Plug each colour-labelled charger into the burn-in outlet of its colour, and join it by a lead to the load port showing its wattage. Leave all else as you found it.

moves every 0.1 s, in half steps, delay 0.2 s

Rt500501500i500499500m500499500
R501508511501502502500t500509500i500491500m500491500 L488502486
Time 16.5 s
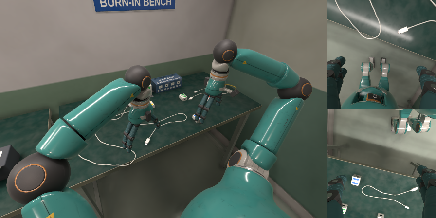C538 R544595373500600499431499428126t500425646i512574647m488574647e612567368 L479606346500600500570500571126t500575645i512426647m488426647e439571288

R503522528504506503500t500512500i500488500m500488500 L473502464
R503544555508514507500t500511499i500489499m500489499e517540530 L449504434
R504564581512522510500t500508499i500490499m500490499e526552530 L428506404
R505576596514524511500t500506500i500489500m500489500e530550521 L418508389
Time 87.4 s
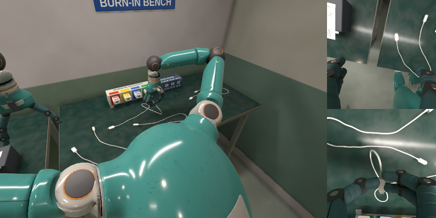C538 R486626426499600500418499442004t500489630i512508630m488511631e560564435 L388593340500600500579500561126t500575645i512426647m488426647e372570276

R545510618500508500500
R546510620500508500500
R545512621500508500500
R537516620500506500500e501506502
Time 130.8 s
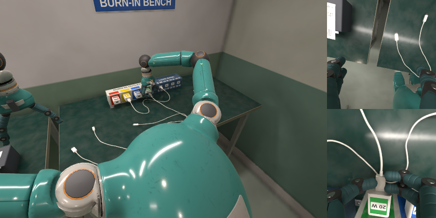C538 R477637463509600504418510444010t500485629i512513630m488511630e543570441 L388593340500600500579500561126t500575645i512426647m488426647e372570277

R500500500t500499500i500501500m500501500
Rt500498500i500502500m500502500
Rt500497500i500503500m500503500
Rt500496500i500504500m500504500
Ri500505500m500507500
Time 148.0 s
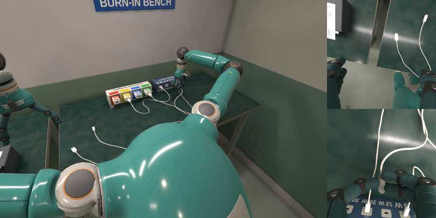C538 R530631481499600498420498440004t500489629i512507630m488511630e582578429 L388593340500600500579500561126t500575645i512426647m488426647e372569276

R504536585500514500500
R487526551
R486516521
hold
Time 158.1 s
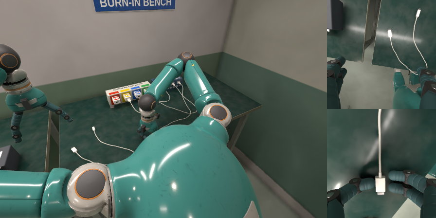C538 R480650378501600500585499448018t500482629i512518630m488517631e523569434 L396593342500600500581500558126t500575645i512426647m488426647e378570279

Rt500502500i500495500m500495500
Rt500498500i500495500m500499500
Rt500501499i500499499m500498499
Rt500507496i500495497m500494497
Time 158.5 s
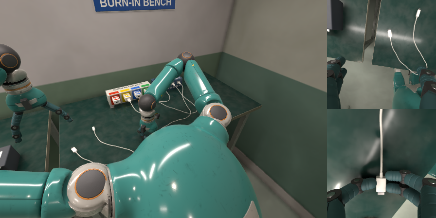C538 R480650378501600500585499448013t500483629i512513631m488514631e523569434 L396593342500600500581500558126t500575645i512426647m488426647e378570279

Rt500513493i500492495m500490495
R500498500t500509495i500493497m500493496
R500484500t500509496i500492497m500492497
R500464504500502500500t500509495e517474494
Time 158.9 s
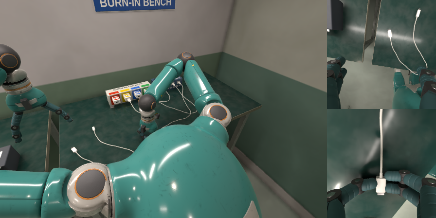C538 R480650378501600500585499448011t500485629i512513630m488512630e523569434 L396593342500600500581500558126t500575645i512426647m488426647e378570279

R496432520500518500500i500492496e540456491
R493408539502538499500
R489424563502562499500
R486458580500580500500t500511494i500491495m500491495
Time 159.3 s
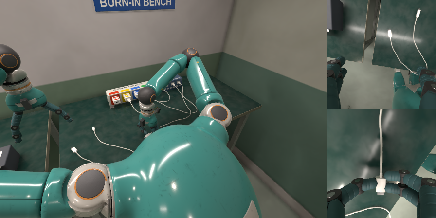C538 R479636382501600500577499437011t500485629i512513630m488512630e531561433 L396593342500600500581500558126t500575645i512426647m488426647e378570279

R484486589500586500500t500512493i500490494m500490495
R484496589502588499500e535498503
R482500589502590499500t500511494i500491496
R482500589502588499500i500492496m500491496
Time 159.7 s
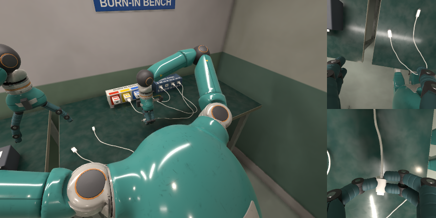C538 R476631401501600500526500403010t500485629i512512630m488512630e541561434 L396593343500600500581500558126t500575645i512426647m488426647e378570279

R485502590502588499500t500510494m500492496
R485502590502590499500
R483502591500588500500e500500500
R478506596500586500500
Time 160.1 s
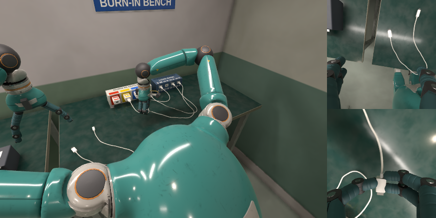C538 R473631420501600500461501408010t500485629i512512630m488512630e544562435 L396593343500600500581500558126t500575645i512426647m488426647e378570279

R469516605502580499500
R465528605502566499500t500511494m500491496
R468530579502538499500
R477526547t500512493i500491495m500490495
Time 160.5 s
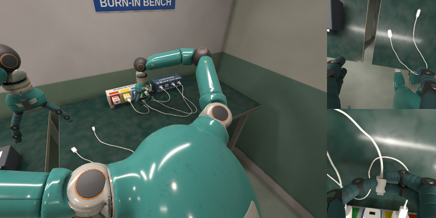C538 R468634442502600500416501445010t500485629i512512630m488512630e540565436 L396593342500600500581500558126t500575645i512426647m488426647e378570279

R488514521501500502500t500513492i500489495m500489495
R496504506501500502500t500510494i500492496m500492496
hold
R499500498
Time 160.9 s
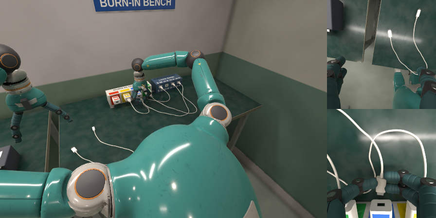C538 R465637448502600500413501450009t500485629i512511630m488512630e536567436 L396593342500600500581500558126t500575645i512426647m488426647e378570279

hold
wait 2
R499498498
hold
hold
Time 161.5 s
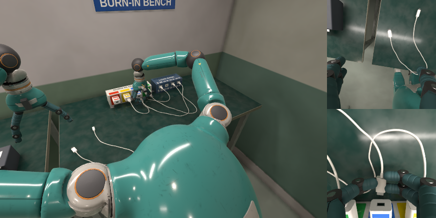C538 R465637448502600500413502450009t500485629i512511630m488512630e536567436 L396593342500600500581500558126t500575645i512426647m488426647e378570279

hold
R496500511504494498500
R494500519506488495500
R493500517508486494500
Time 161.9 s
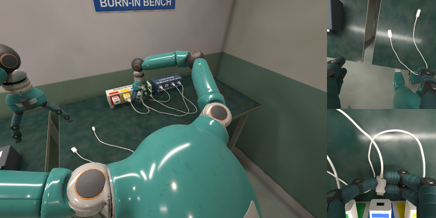C538 R464637449502600501414502449009t500485629i512511630m488512630e535567436 L396593342500600500581500558126t500575645i512426647m488426647e378570279

R494500514507488496500
R496498513
R494500510502498499500
R492500511
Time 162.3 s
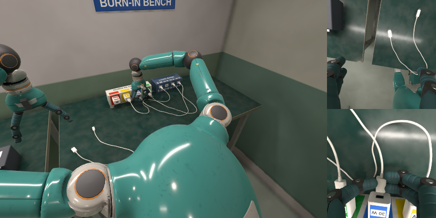C538 R463637453505600506419507442009t500485629i512511630m488512630e532568436 L396593342500600500581500558126t500575645i512426647m488426647e378570279

R493500513
R494500510t500511493
Rt500512493i500491495m500490496
Rt500514491i500490494m500489495
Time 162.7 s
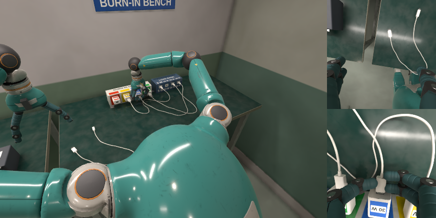C538 R462637454506600506419508442009t500485629i512511630m488512630e531568436 L396593342500600500581500558126t500575645i512426647m488426647e378570279

Ri500489494
hold
R496500506
R494500510
R492500515
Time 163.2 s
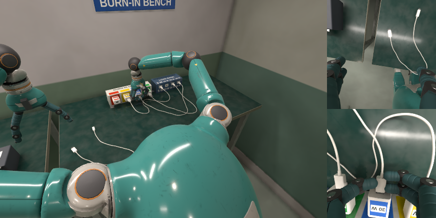C538 R462637454506600506419508442009t500485629i512511630m488512630e531568436 L396593342500600500581500558126t500575645i512426647m488426647e378570279

R490500516
R489500519
R487502520m500488494
hold
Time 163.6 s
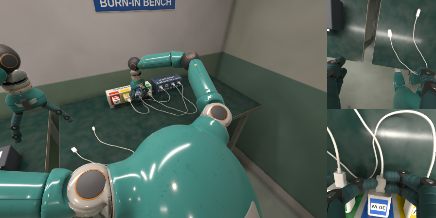C538 R462637455506600506419508442009t500485629i512511630m488511630e529569436 L397593342500600500581500558126t500575645i512426647m488426647e378570279

R495502512
R499500503
R499500503
hold
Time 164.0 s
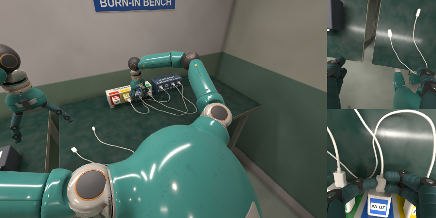C538 R462637455505600506419508442009t500485629i512511630m488511630e530568436 L396593342500600500581500558126t500575645i512426647m488426647e378570279

R497500504
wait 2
R500500500
R501500497t500511494i500492496m500491496
Rt500504498i500497499m500497499
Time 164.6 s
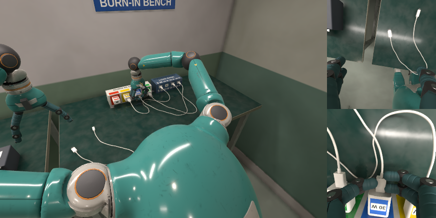C538 R462637455505600506419508442009t500485629i512511630m488511630e530568436 L396593342500600500581500558126t500575645i512426647m488426647e378570279

R500500500t500499500i500501500m500501500
Rt500498500i500502500m500502500
Rt500497500i500503500m500503500
Rt500496500i500504500m500504500
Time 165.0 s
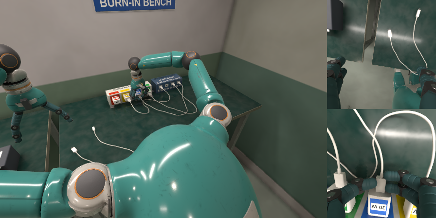C538 R462637455505600506419508442012t500484630i512512631m488513631e531568436 L396593342500600500581500558126t500575645i512426647m488426647e378570279

Rt500495500i500507500m500506500
Rt500498500
hold
R503490496i500501500m500501500
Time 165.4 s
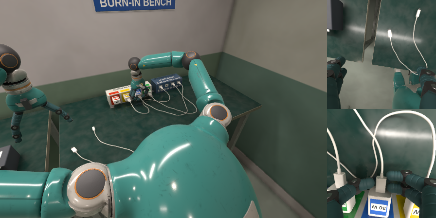C538 R462637455505600506419508442023t500479630i512518631m488518631e531568436 L396593342500600500581500558126t500575645i512426647m488426647e378570279

R506472490
R496456469e500470487
R474450439500504500500
R447464417500506500500
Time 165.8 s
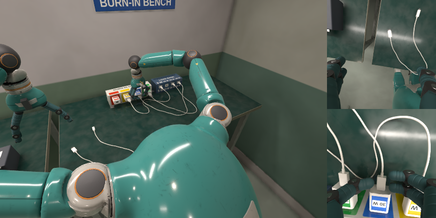C538 R462632452505600506419507442023t500479630i512520631m488519631e531565435 L396593343500600500581500558126t500575645i512426647m488426647e378570279

R425488412497506499500
R415508415497506499500
R411516415498508501500
R411516415498508501500
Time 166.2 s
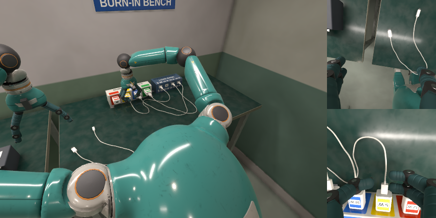C538 R447628434505600505416507446023t500479630i512520631m488519631e518562429 L396593342500600500581500558126t500575645i512426647m488426647e378570279

R411516415498508501500
R411516415498508501500
R411516415498508501500
R412516414498506501500
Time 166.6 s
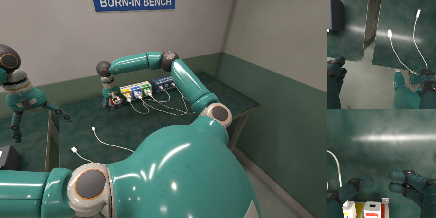C538 R428631416506600504413507451023t500479630i512520631m488519631e498565418 L396593342500600500581500558126t500575645i512426647m488426647e378570279

R413516416500506500500
R422514425500506500500
R441512444499506503500
R464506469499504503500
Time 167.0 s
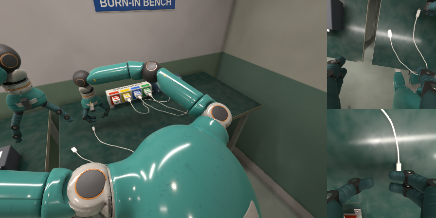C538 R409634398506600504411507455023t500479630i512520631m488519631e480572401 L396593342500600500581500558126t500575645i512426647m488426647e378570279

R486502489
hold
hold
hold
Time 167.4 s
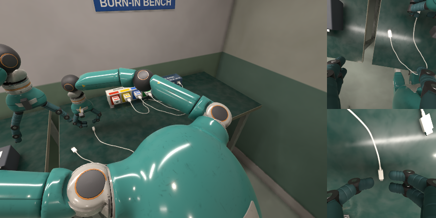C538 R405635394505600503410506457023t500479630i512520631m488519631e476575396 L396593343500600500581500558126t500575645i512426647m488426647e378570279

hold
hold
R501500502
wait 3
R501524506501496502500
R500550513503494501500
R499560512501494502500
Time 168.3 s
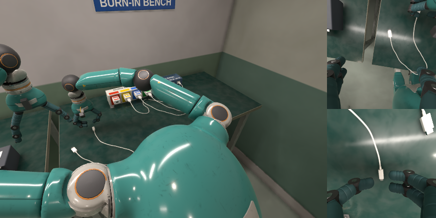C538 R405635394505600504410506456023t500479630i512520631m488519631e477576397 L396593342500600500581500558126t500575645i512426647m488426647e378570279

R501554506501496502500
R502538504
R500524500
hold
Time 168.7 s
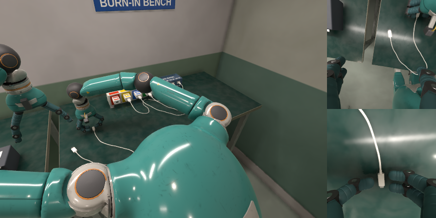C538 R405647397504600505412506453023t500479630i512520631m488519631e476581399 L396593342500600500581500558126t500575645i512426647m488426647e378570279

R500506500
hold
Rm500501501
Rt500505500i500497501m500497501
Ri500496501m500496501
Rt500505500m500496501
